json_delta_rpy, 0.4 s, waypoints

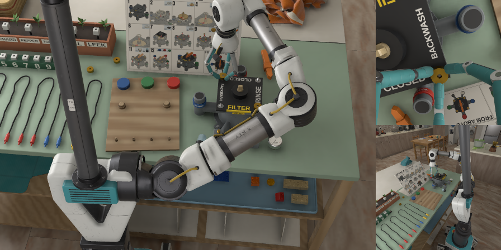R 562 -356 135, 1 0 -100, 78 62 0, 18, tips 0 -14 198, 16 7 199, -12 8 198. Base. Camera -538 -305 1411, 57 4 -82, 4 -100 -2

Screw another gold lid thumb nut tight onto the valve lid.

{"arm": {"position": {"x": 0.1, "y": 0.7, "z": 0.6}, "rotation": {"roll": 0.2, "pitch": -0.3, "yaw": -0.8}, "grip": 0.13, "thumb": {"thumb_x": 0.0, "thumb_y": 24.8, "thumb_z": -10.0}, "index": {"index_x": -37.0, "index_y": -14.9, "index_z": -17.0}, "middle": {"middle_x": 28.0, "middle_y": -18.6, "middle_z": -14.9}}, "base": {"forward": 0.0, "left": 0.1, "turn_left": 0.0}}
